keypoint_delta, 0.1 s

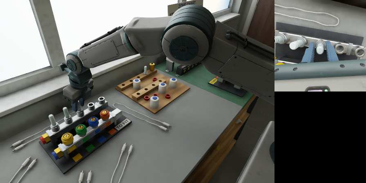R -241 460 549, -26 96 14, 47 0 88, 27. Base. Camera 571, 0 58 82, 100 0 0

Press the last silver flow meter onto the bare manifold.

R501471501 B500500500
